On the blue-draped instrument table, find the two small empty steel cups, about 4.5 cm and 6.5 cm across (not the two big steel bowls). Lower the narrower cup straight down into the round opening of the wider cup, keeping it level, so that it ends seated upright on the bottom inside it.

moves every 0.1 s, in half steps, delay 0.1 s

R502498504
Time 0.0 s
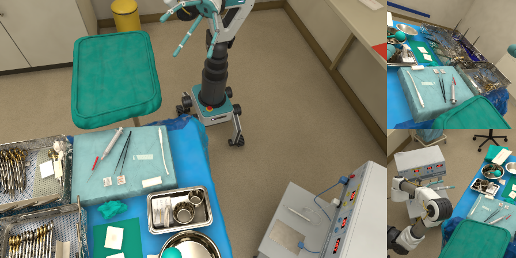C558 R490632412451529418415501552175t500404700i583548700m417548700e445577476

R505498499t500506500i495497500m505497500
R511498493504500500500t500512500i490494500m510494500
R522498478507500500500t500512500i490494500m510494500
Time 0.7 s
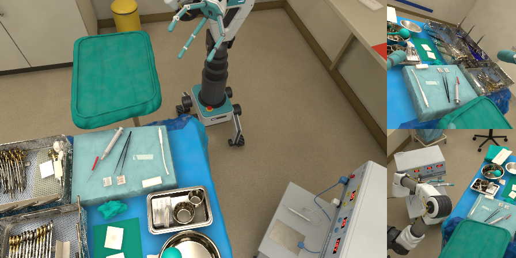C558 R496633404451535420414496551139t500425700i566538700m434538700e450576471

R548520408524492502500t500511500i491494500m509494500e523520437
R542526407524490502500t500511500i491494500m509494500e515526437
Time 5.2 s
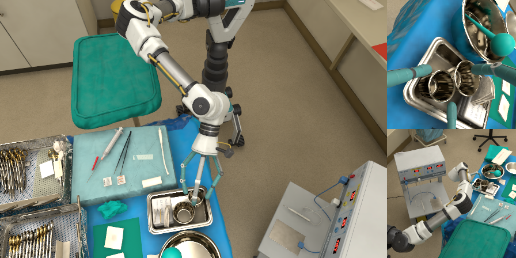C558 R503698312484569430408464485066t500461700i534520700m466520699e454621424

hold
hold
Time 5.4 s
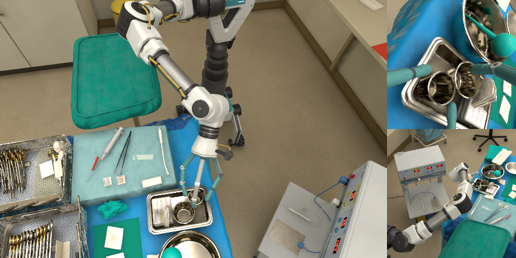C558 R503699311484569430408464485066t500461700i534520700m466520699e455622424

hold
R501498505
R501500505t500503500i498498500m502499500
Rt500509500i493496500m507496500e495514497
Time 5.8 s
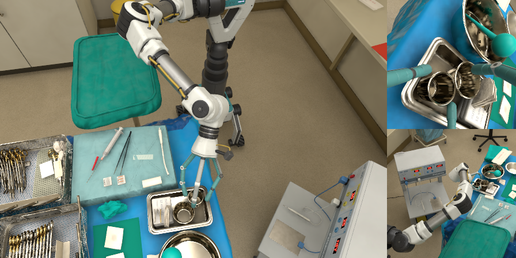C558 R503699311484569430408464485066t500461700i534520700m466520699e454622424

Rt500502500i497498500m503498500
Rt500503499i496498499m504497499
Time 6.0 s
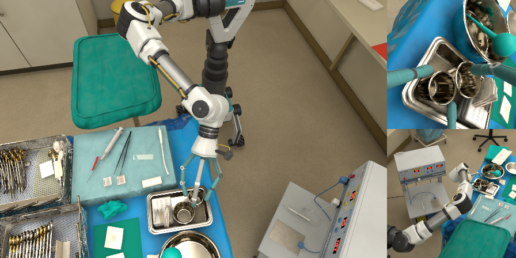C558 R503699312485569430408464485056t500466700i530517700m470518699e454623424

Rt500504500i497498500m503498500
Ri496498500m504498500
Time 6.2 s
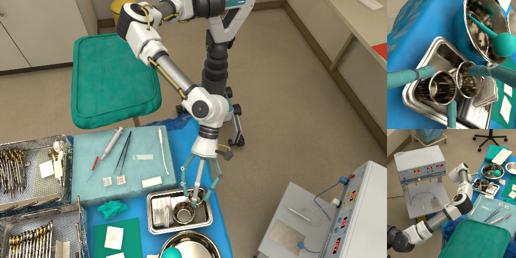C558 R503700312484569430408464485054t500466699i529516699m471517699e454623424

hold
Rt500501499i498499499m503498499
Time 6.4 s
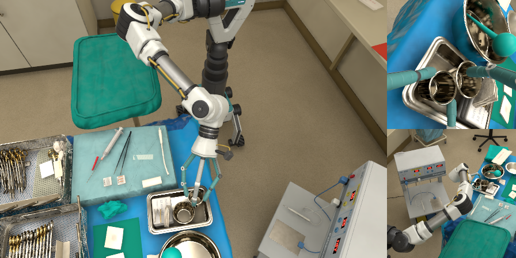C558 R503700312484569430408464485049t500469700i526515699m472517700e454623424

R501494503
R501488503t500504499i497498499m504496499
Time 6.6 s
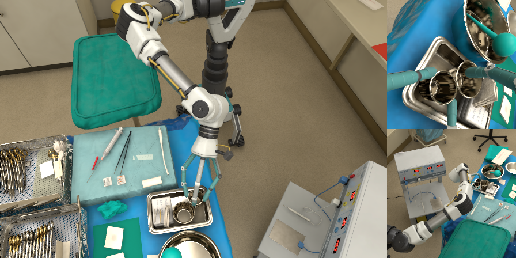C558 R503700312484569430408464485048t500469699i525514699m473516699e454623424

R501480503i498499500
R502466504
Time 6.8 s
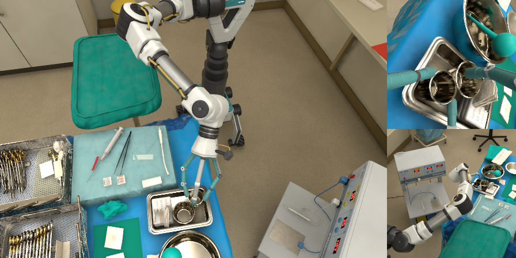C558 R503699312484569430408464485047t500469699i524514698m473516699e454622424

R501452503
R500434500500504500500
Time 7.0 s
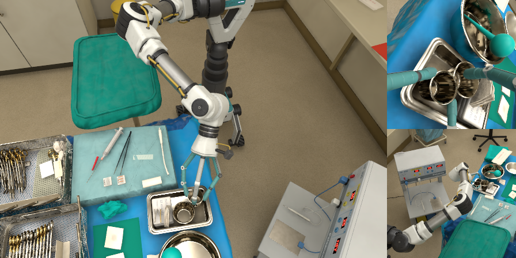C558 R503696312484569430408464485046t500470699i523513698m473516699e454621425

R497422494500510500500
R483428477500518500500
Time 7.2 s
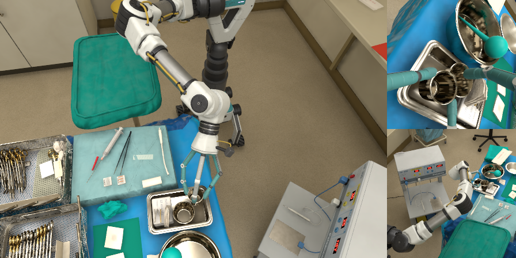C558 R503691311484569430408464486046t500470699i523513698m473516699e454619425

R471444458500522500500
R461468448500522500500
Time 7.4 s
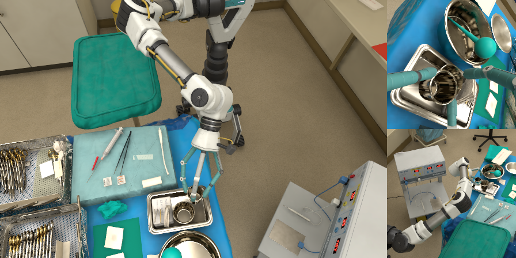C558 R501685309480570431407464491046t500470699i523513698m473516699e458617425

R463488449500516500500e531524479
R471502462499512502500e523528481
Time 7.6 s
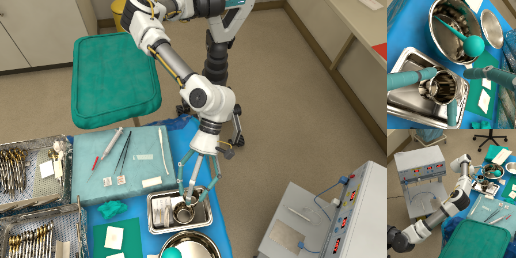C558 R497682304476570433407464497046t500470699i523513698m473516699e461618423

R479506476
R490504490497504501500
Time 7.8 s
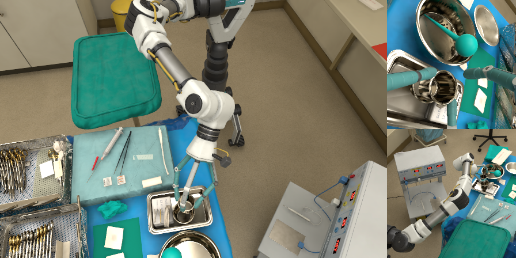C558 R494683301473570434407464500046t500470699i523513698m473516699e462620422

hold
hold
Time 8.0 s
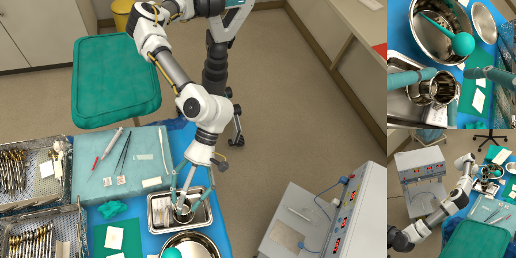C558 R493684299473569434407464501046t500470699i523513698m473516699e463620421

hold
R502504504
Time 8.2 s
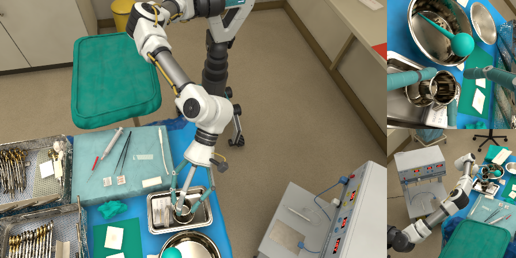C558 R493684299473569433407464501046t500470699i523513698m473516699e463620421

R502514504
R502530504
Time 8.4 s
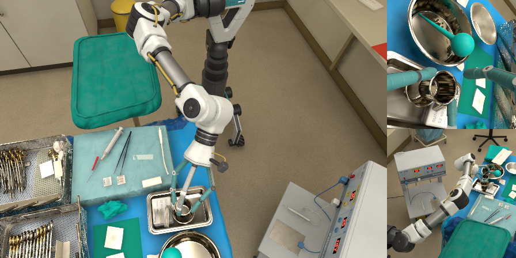C558 R493684299473569433407464501046t500470699i523513698m473516699e463621421

R502540504
R502544504
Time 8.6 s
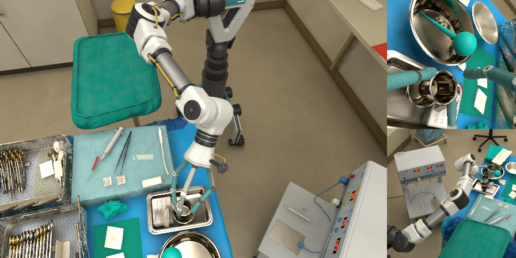C558 R493687299473569433407464501046t500470699i523513698m473516699e463622421

R502542504
R501534505
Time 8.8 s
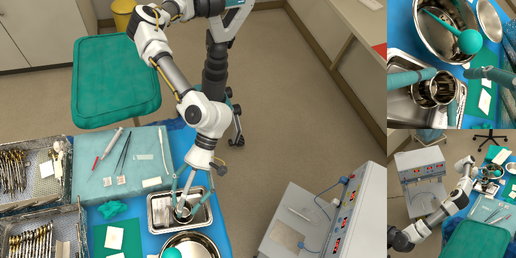C558 R494691299473569433407464501046t500470699i523513698m473516699e463623420

R501526505
R502516504
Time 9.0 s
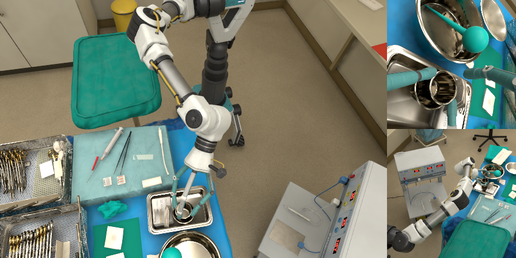C558 R494695300472569433407464501046t500470699i523513698m473516699e463624420

R501512503
hold
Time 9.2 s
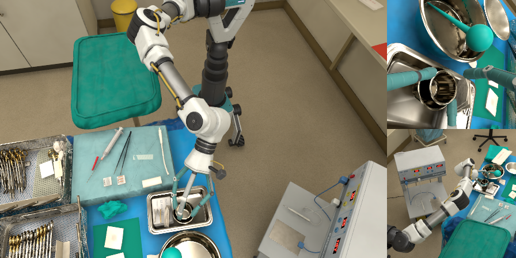C558 R494697300473569433407464501046t500470699i523513698m473516699e463624420

hold
hold
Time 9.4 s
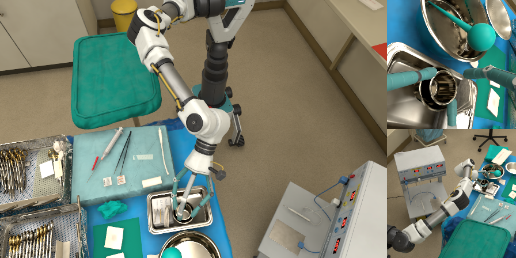C558 R494697299473569433407464501046t500470699i523513698m473516699e463625420

hold
R502494504t500501500m502498500
Rt500499500m500500501
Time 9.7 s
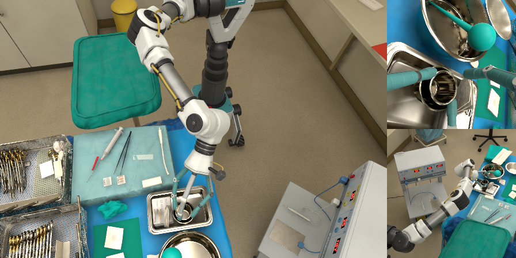C558 R494697299473569433407464501046t500470699i523513698m473516699e463625420

R502492504i501501500m499500500
Rt500498500i502501500m499501499
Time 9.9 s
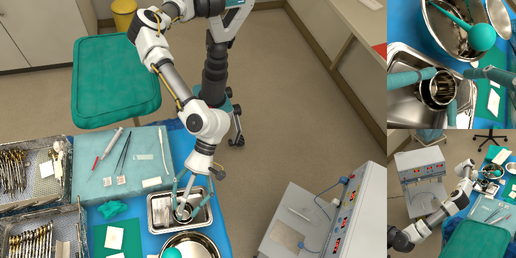C558 R494697299473569433407464501047t500469699i523513698m472517700e463624420

Rt500498500i503502500m498501499
Rt500497500i506503500m497502500
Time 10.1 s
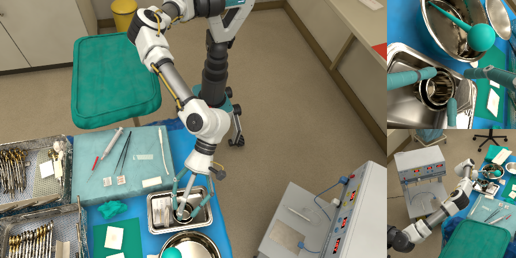C558 R494697300473569433407464501049t500468699i524514699m472517699e463624420

Rt500497500m498500500
Ri504502501
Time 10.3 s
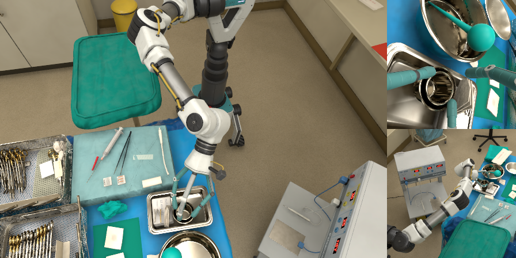C558 R494697300473569433407464501055t500466699i528516699m470518699e463624420

hold
R500494504t500499500i502501500m499501500
R501484505i501501500
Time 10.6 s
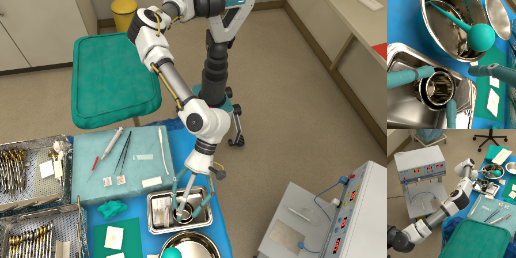C558 R494697300473569433407464501058t500465699i530517699m469517699e463624420

R502468508t500497500i503502500m498502500
R508440518t500496500i503502500m497502500e490486510
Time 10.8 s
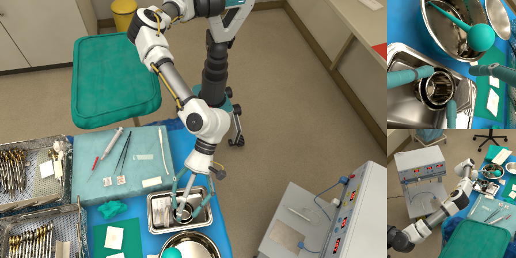C558 R494696300473569433407464501059t500464699i531518699m469518699e463623420

R513416530t500497500e487474515
R518400545t500493500i506503500m494503500e484464521
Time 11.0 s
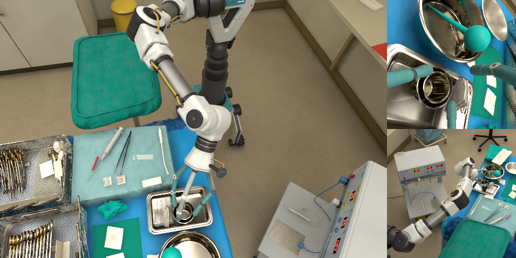C558 R494691301473569433407464501064t500461699i533519699m467520699e462621421

R524394558t500489500i510506500m490506500
R529402570t500489500i510506500m490505500
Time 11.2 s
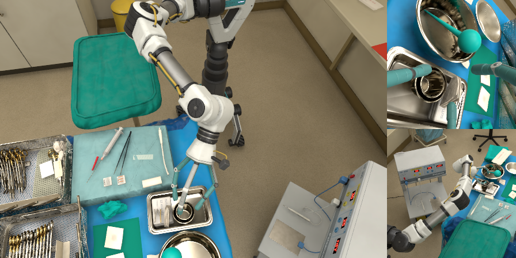C558 R496682305473569433407464501072t500457699i536521699m464521699e460617424

R531412578t500494500
R531430575i502501500
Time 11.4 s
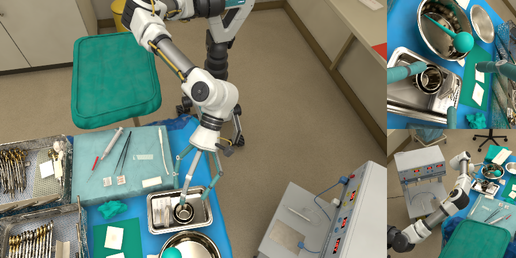C558 R498674311473569433407464501088t500449699i543525699m457525699e459612427

R528446567
R521464551
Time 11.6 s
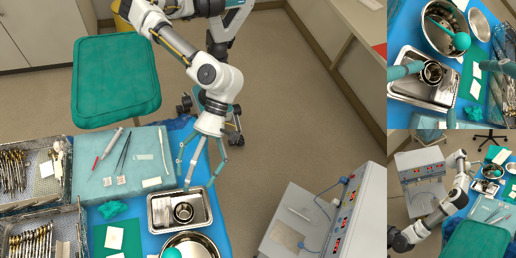C558 R501668317473569433407464501090t500449699i544526699m456525699e457608430

R516476537
R509486521
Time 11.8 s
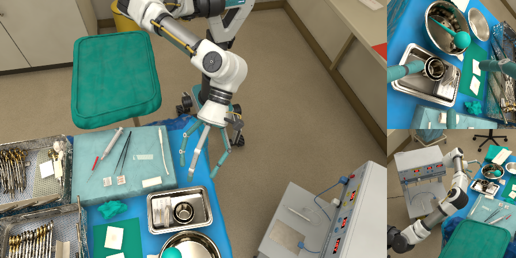C558 R503665321473569433407464501090t500449699i544526699m456525699e457606431

hold
hold
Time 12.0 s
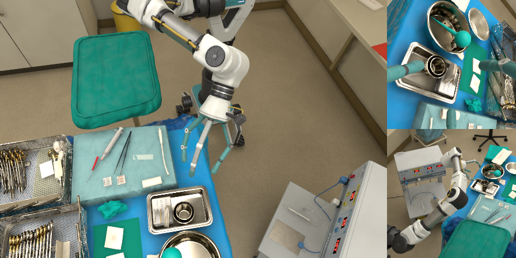C558 R503664323473569433407464501090t500449699i544526699m456525699e457606431

hold
hold
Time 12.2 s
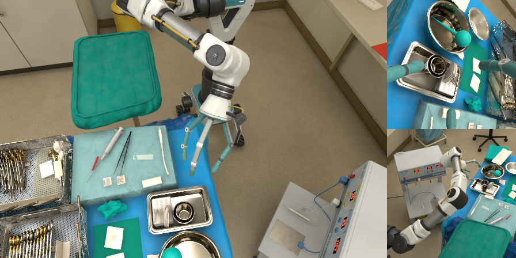C558 R503664323473569433407464501090t500449699i544526699m456525699e457606431

hold
hold
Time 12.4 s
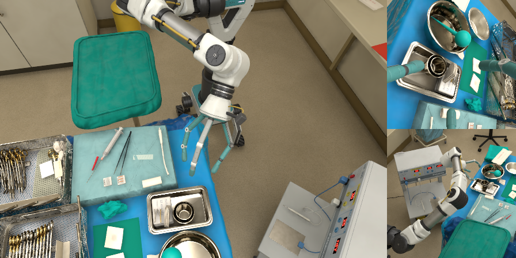C558 R503664323473569433407464501090t500449699i544526699m456525699e457606431

hold
hold
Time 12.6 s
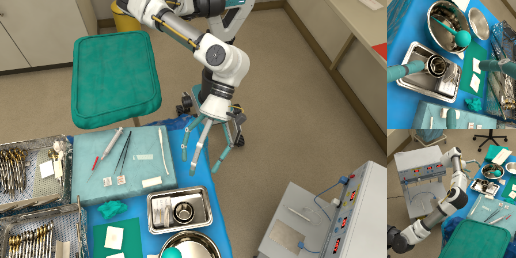C558 R503664323473569433407464501090t500449699i544526699m456525699e457606431

hold
hold
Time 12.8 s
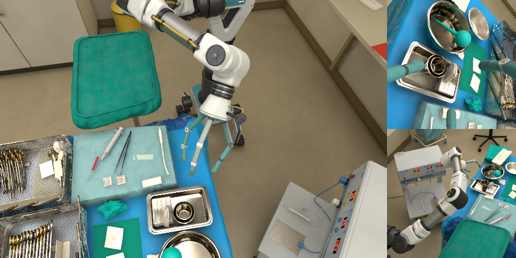C558 R503664323473569433407464501090t500449699i544526699m456525699e457606431

done
